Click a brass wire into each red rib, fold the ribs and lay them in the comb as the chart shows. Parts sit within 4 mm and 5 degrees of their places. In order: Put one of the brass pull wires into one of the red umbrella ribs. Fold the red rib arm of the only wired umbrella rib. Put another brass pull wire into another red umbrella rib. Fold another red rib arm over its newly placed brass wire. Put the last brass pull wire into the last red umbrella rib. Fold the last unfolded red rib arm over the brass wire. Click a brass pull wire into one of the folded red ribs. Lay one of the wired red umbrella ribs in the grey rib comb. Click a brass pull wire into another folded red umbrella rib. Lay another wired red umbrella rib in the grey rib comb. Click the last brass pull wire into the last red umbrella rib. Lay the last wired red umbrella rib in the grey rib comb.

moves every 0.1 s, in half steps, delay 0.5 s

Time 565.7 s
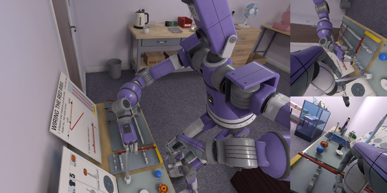C537 R502670361522594472522468408000t517536606i519557608m507543568r490542561e509630465 L529627329431569479529500404005t515467624i515439626m506456574r490460566e640581312

hold
hold
R498504502498492502500
R498510502497486504500
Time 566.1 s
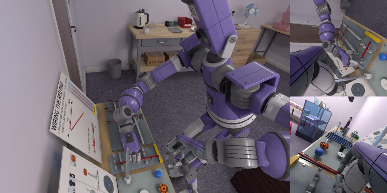C537 R505673355522594473522468408000t517536606i519557608m507543568r490542561e511632459 L529627329431569479529500404005t515467624i515439626m506456574r490460566e640581312

R500514502
R502516500
R500514500
R500512500
hold
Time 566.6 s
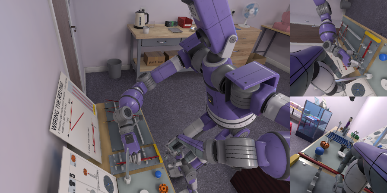C537 R504674355522594472526467409000t517536606i519557608m507543568r490542561e512632457 L529627329431569479529500404005t515467624i515439626m506456574r490460566e640581312

hold
hold
hold
Rt500499500i500499500
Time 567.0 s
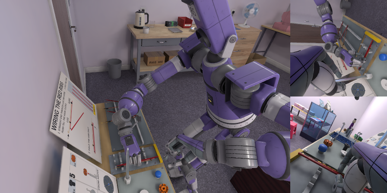C537 R504677355522594473528467410000t517536606i519557608m507543568r490542561e513633456 L529627329431569479529500404005t515467624i515439626m506456574r490460566e640581312

Ri500501500
Rt500498500i500502500
Rt500497500i500503500
Rt500497500i499504500
Ri499504500m500500503r500499503
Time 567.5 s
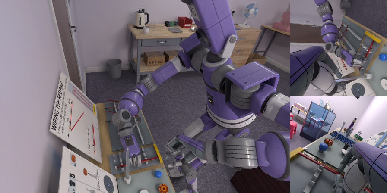C537 R504678355522594473528467410000t517535606i519557608m507543568r490542561e513633456 L529627329431569479529500404005t515467624i515439626m506456574r490460566e640581312

Rm500500504r500499504
Rm500500502r500499504
Rm500500502
Rm500500502
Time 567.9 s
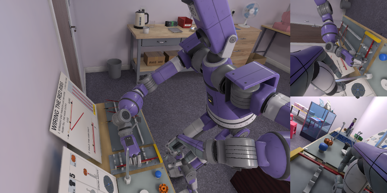C537 R504678355522594473528467410004t517532606i518560608m507543568r490542561e513633456 L529627329431569479529500404005t515467624i515439626m506456574r490460566e640581312

Rr500500501
R500498500m500500502
R500496500
R500490500
R500484500
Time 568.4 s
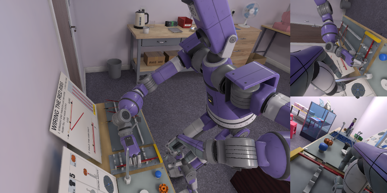C537 R504678356522594473528467410006t517532606i518563608m507543573r490540565e513633456 L529627329431569479529500404005t515467624i515439626m506456574r490460566e640581312

R497474504
R493464509e484478512
R480464527504500501500e478474525
R459478552510502504500
R446492573512504504500
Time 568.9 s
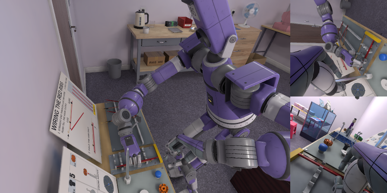C537 R504676355522594473528467410006t517532606i518563608m507543574r490540566e512633457 L529627329431569479529500404005t515467624i515439626m506456574r490460566e640581312

R439494580511504506500
R438498584511504506500
R439498582511504506500e486476548
R439498582514504504500
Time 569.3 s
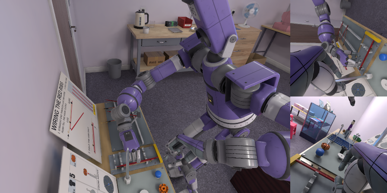C537 R501670360521594475528469409006t517532606i518563608m507543574r490540566e509628462 L529627329431569479529500404005t515467624i515439626m506456574r490460566e640581312

R439498580514504504500
R439500578511504506500
R439498582511504506500
R439498582513504506500
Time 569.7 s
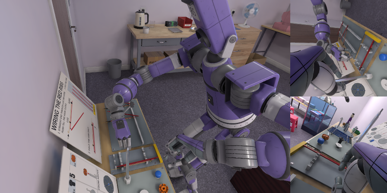C537 R489669377516597481526478406006t517532606i518563608m507543574r490540566e506625473 L529627329431569479529500404005t515467624i515439626m506456574r490460566e640581312

R439498582513506506500e492474527
R439500580513506506500e492474523
R444502576512504504500e493478517
R457514558510502504500
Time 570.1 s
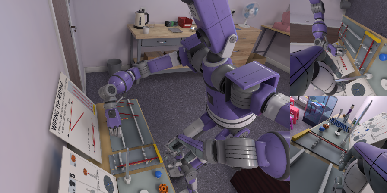C537 R476669394512599489524487404006t517532606i518563608m507543574r490540566e505621481 L529627329431569479529500404005t515467624i515439626m506456574r490460566e640581312

R472530536
R490532515
R498518502
hold
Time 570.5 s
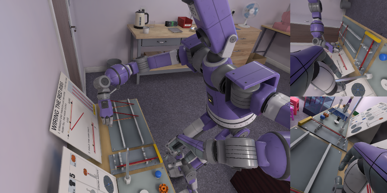C537 R464668411508600498521496402006t517532606i518563608m507543574r490540566e503616486 L529627329431569479529500404005t515467624i515439626m506456574r490460566e640581312

hold
hold
R500506500
R500514498
